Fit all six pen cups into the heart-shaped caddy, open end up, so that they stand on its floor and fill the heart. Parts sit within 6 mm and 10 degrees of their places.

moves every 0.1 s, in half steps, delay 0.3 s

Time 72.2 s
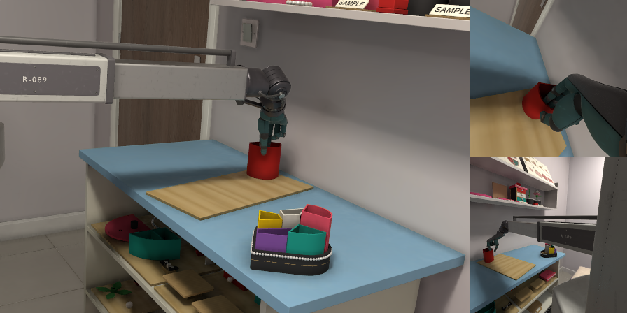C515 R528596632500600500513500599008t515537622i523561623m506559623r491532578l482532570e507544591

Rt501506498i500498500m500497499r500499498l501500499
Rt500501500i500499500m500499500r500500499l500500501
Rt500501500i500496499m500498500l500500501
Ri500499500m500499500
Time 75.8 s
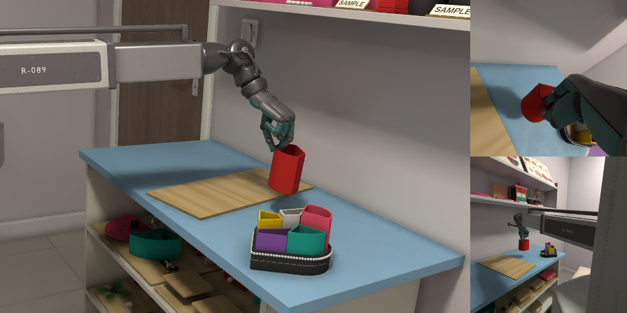C515 R531580569500600500589500454000t515542621i523556621m507555622r492528564l483531556e482531568

R506508418498574502500
R506510422498572502500
R508514430498568502500
R508516433498566502500
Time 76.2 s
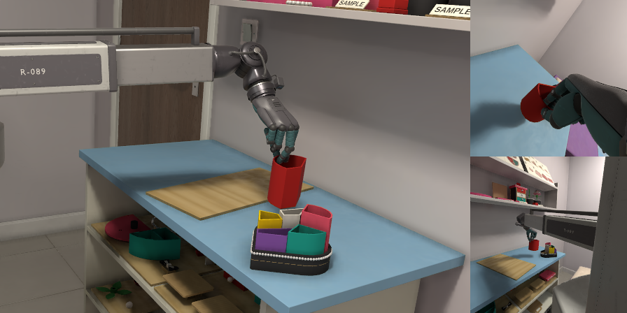C515 R532581551501600500552500415000t515542621i524556621m507555622r492528564l483531556e491531563

R506516442498560502500
R507514450498552502500
R505512460498542502500
R505512471500532502500
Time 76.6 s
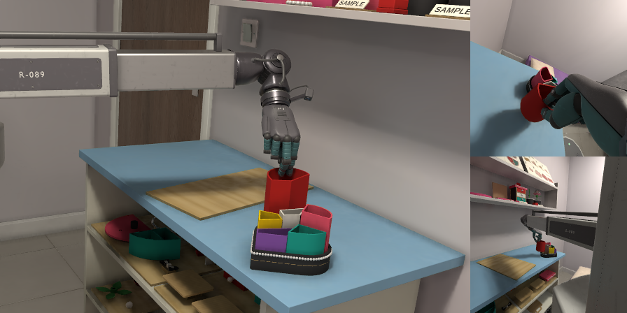C515 R533584538501600500507499400000t515542621i524556621m507555622r492528564l483531556e503534557

R503508483500518500500
hold
Rt502515493
hold
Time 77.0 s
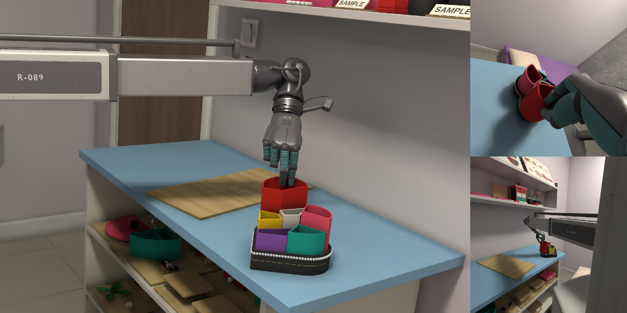C515 R534586532501600499483499401000t515542621i524556621m507555622r492528564l483531556e511536553

R500500498498500502500
R501500496496504503500
R501500494492506501500
R501502492492506499500
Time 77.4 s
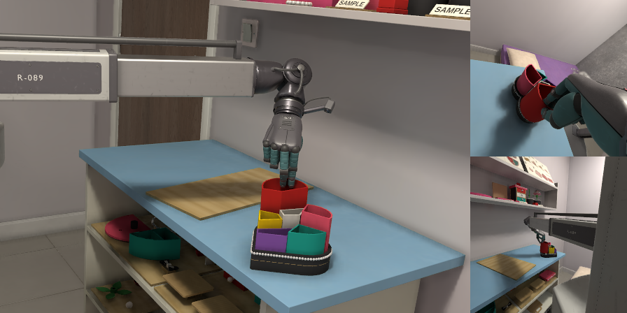C515 R534586531500600498483498401000t515542621i524556621m507555622r492528564l483531556e511536553

R498502490496504499500
R498502488
R498502490500500498500
R499504494
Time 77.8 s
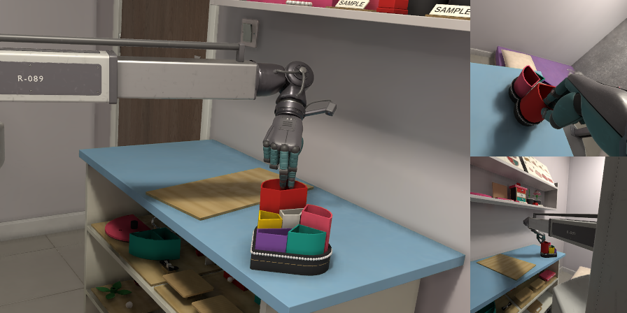C515 R534587530500600494479494402000t515542621i524556621m507555622r492528564l483531556e512538554

R499506496
R497506496
R495504497
R498504498
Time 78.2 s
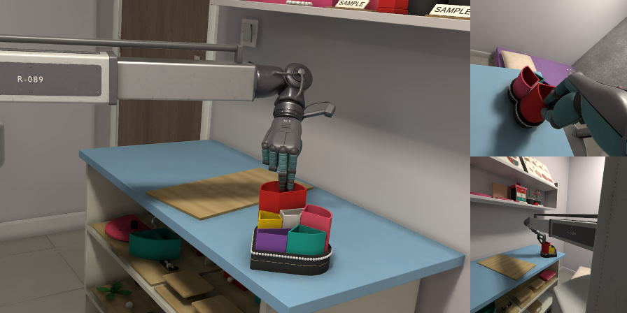C515 R533588529501600494479494402000t515542621i524556621m507555622r492528564l483531556e511539553

R502508498500500502500
R504510497501500504500
R506512497501500504500
R504512497501500504500
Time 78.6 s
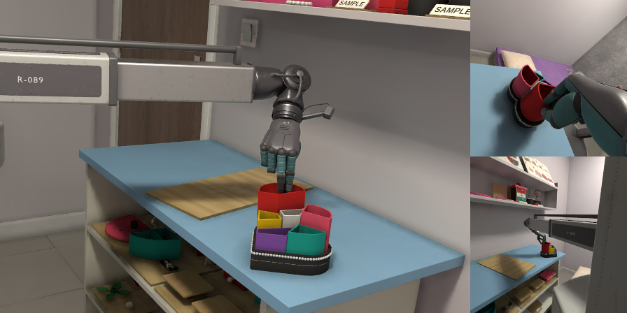C515 R533589529501600494479494402000t516542621i524556621m507555622r492528564l483531556e511540553

R504510499501500504500
R504508499501500504500
R504508497
R502508498500500502500
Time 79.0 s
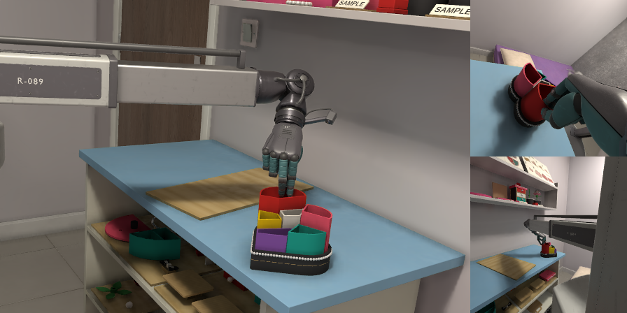C515 R534591529498600494479494402000t516542621i524556621m507555622r492528564l483531556e513541553

R502508500
R502508500
R502506498
R502500498t503515493i499496499
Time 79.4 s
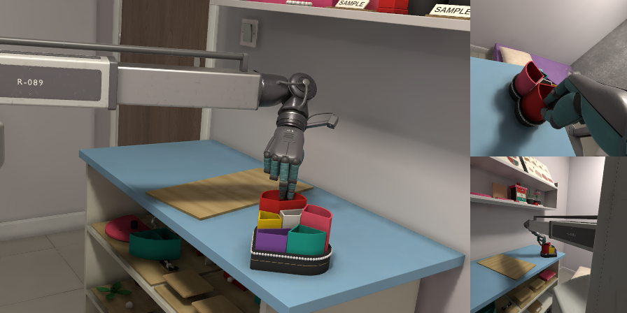C515 R534593529496600494479493402000t515542621i524556621m507555622r492528564l483531556e514543553

hold
hold
hold
hold
hold
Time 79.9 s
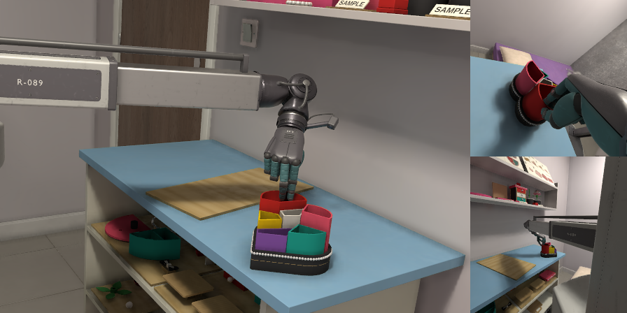C515 R534593529496600494479493402000t516542621i524556622m507555622r492528564l483531556e514543553

Rt502511495i499496499m499494497
Rt501504498i500499499m500498499r500500499
Rt500499500i500501500m500501500r500500501
Rr499500500
Ri500501500m500501500r500500499
Rt500499500i500501500m500501500r500500499
Rt500497500i500503501m500503500
Rt500496500i500504501m500503500
Rm500503500r500500503l500500502
Rt500497500i500501500r500499505l500500508
R500498498t500498501r499502508l500500506
R500490498m499501500r499501506l500501509
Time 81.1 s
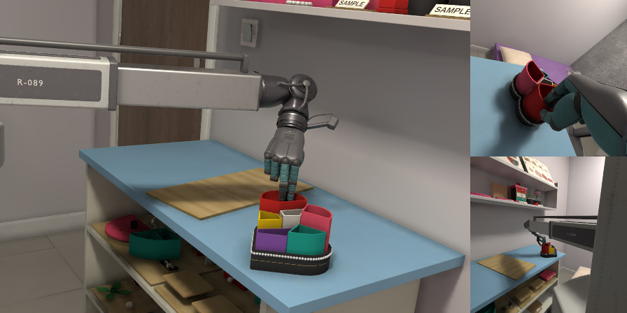C515 R534593529496600494479493402008t515537621i524561623m507560623r492528564l483531556e514543553

R500478498
R500464498t500499500r500501503l500501505
R497454496500498500500t500497500i500502500m500502500r500501503l500502504
R487448494502488500500t500494500i500506500m500506500l500501502
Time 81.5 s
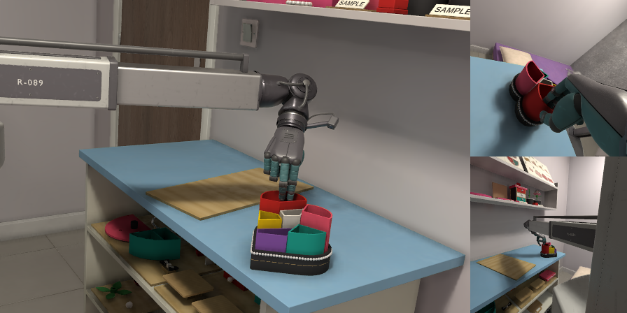C515 R534592529496600494479493402012t515535622i524561622m506561623r492529573l482531565e514541553

R475446494504476499500t500491500i500509500m500509500r500501502l500501502
R460450493506466499500t500489500i500510500m500510500l500500502
R456456492508460497500t500489500i500511500m500510500
R456464492508462497500t500489500i500511500m500511500
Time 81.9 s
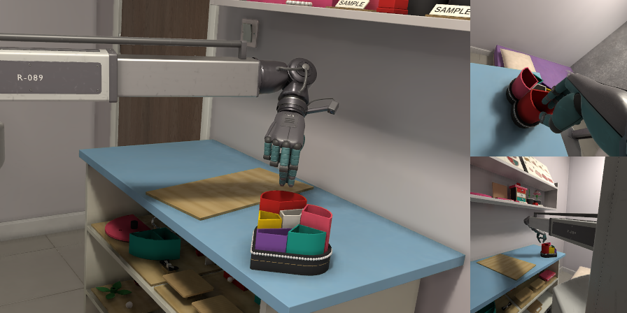C515 R532582529497600495485494401020t515530622i524565622m506565623r492530577l482532569e509532552

R464474492506468497500t500489500i500511500m500511500
R479484496502480500500t500491500m500508500
Rt500495500
R502500498500500500500
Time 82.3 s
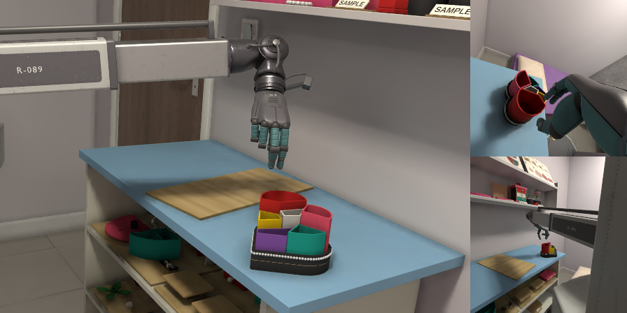C515 R523573528499600499512499401047t515517622i524579623m506579623r492531578l482532570e491524548

hold
hold
hold
hold
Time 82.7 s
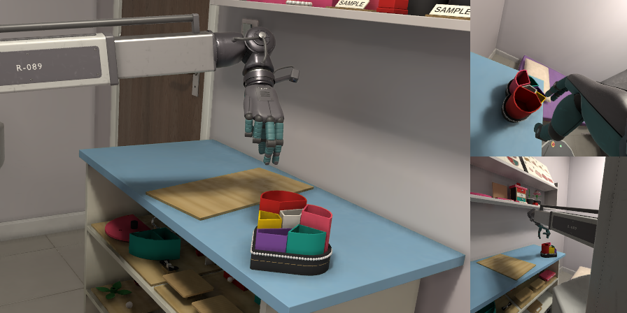C515 R522571528500600500518500402059t515510622i524584623m506585623r492531578l482532570e489523548

hold
hold
hold
hold
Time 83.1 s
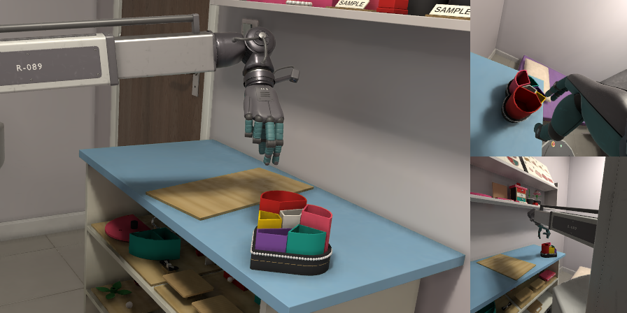C515 R522572528500600500518500402059t515510622i524584623m506585623r492531578l482532570e489524548

hold
hold
hold
hold
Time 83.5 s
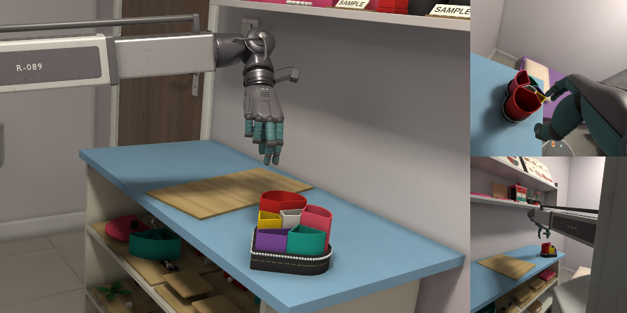C515 R522572528500600500518500402059t515510622i524584623m506585623r492531578l482532570e489524548

done
